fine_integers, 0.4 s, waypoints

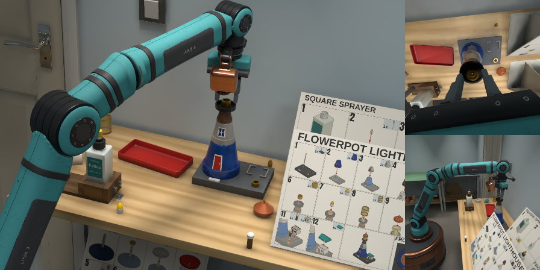R 890 -118 262, 0 0 -100, 41 -91 0, 40. Camera -545 -969 1069, 73 47 -49, 56 -82 5
88997,-11835,26216,30688,6569,-5,3977

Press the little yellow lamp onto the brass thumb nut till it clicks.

86332,-11316,30519,29888,8981,-319,4238
